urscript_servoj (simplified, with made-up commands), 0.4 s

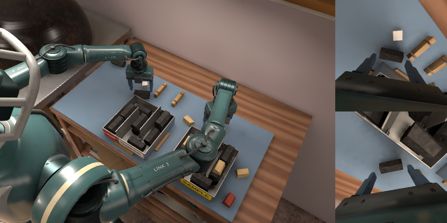R joints 77 29 -82 43 -99 83 -33, 616 -315 78, 0 0 -100, -73 68 0, 87. L joints 81 4 -96 42 -91 80 -113, 597 57 73, 0 0 -100, 46 -89 0, 80. Torso joints 460. Base. Camera 5 -464 944, 50 32 -80, 55 -83 1
right: servoj([1.3491, 0.5144, -1.4365, 0.7551, -1.7247, 1.4503, -0.5845])
right: rq_move(54)
left: servoj([1.4188, 0.0639, -1.6673, 0.7411, -1.5928, 1.3898, -1.9780])
left: rq_move(70)
set_torso([0.460])
set_base([0.000, 0.000, 0.0000])

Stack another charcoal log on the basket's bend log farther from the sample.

left: servoj([1.3756, 0.0379, -1.6784, 0.6852, -1.6042, 1.3499, -2.0118])
set_base([0.000, 0.000, 0.0004])
